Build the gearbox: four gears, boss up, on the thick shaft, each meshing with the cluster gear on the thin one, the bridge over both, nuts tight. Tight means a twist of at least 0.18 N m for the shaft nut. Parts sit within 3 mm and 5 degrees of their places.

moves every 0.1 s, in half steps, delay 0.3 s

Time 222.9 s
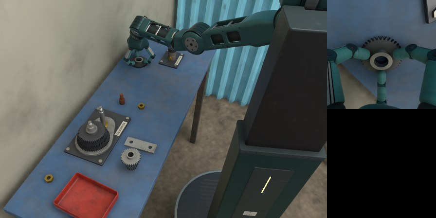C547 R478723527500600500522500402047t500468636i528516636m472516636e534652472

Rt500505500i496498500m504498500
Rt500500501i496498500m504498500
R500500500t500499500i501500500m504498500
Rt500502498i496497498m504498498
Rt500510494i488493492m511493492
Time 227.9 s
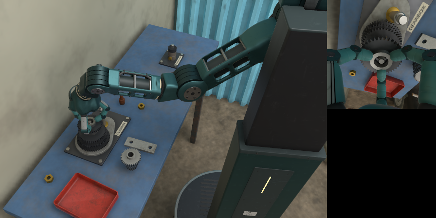C547 R444699413500600500587500451034t500474636i522513636m479512636e523654417

R501528498i482486486m518488486
R500518500i482486486m518488486
Ri482486486m518488486
Ri482486486m518488486
Ri482486486m518488486
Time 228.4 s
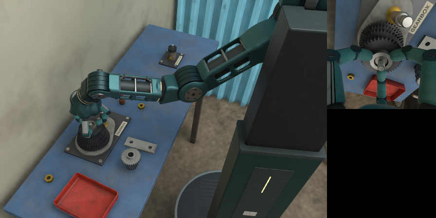C547 R444704413500600500587500451034t500474636i522513636m479512636e524655417

R501500498t500512493i486489490m514491490
Rt500504498i495496497m505497497
R501498498t500499500i500500501m500500501
R500496500t500498500i501501500m499501500
R500496500t500498500i501501500m498501500
Rt500498499i502501499m498501499
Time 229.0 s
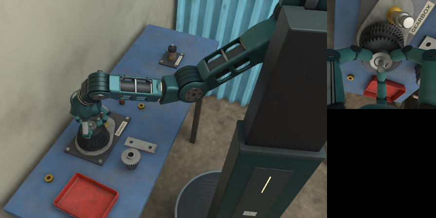C547 R444704413500600500587500451035t500473636i523513636m479512636e524655417

Rt500495500i504502499m495503499
Rt500496501i504502500m495503500
Rt500498500
hold
Rt500501500
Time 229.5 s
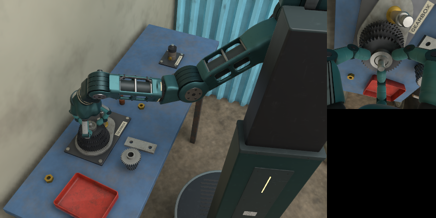C547 R444704413500600500587500451045t500468636i527516636m474515636e524655417

hold
hold
R502502501
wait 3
R500494500
R500480500e498480499
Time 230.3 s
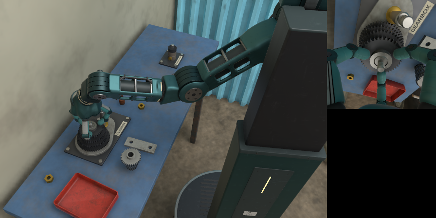C547 R444704413500600500587500451048t500468636i528516636m472516636e524655417

R500464500e500462500
R500454500e500450500
R501458498e500456500
R501468498e500468500
hold
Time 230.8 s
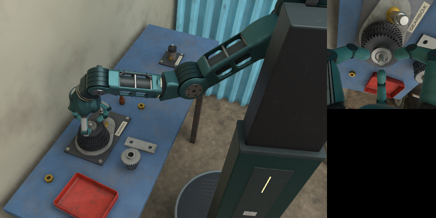C547 R444698413500600500587500451048t500468636i528516636m472516636e524649417

hold
hold
hold
R503496500i499500500
R516492490500496500500
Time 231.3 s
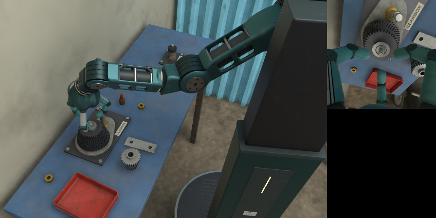C547 R444694413500600500587500451048t500468636i528516636m472516636e524645417

R536488475500492500500t500502500i498499500m501499501
R562484458500488500500i497498499m503498500
R583484444501486498500t500501500i498499500m501499500
R594498437501484498500t500502499i496498499m504498499
R594518434501484498500t500505498i493496497m507496497
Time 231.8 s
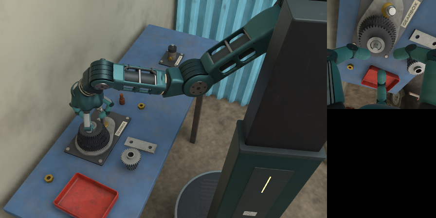C547 R451691408499600499589500455045t500469636i527515636m473515636e529651415

R590540439500484497500t500502500i499500500m501500500
R581552444500484497500t500504499i497498499m503498499
R563550456498490499500t500500501i502501502m498501502
R544536471500494500500
R523518485
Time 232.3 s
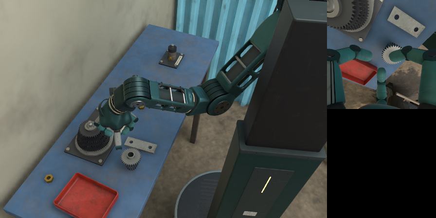C547 R474697393500600500595500468036t500473636i522513635m477513635e547665411

hold
hold
hold
hold
hold
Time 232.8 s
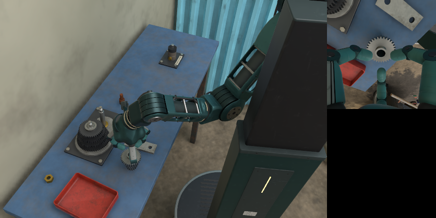C547 R480702388500600500596500471037t500473636i523513636m477513637e552668410

R500514500
R501530498
R501540498
R500536500
R502522501
hold
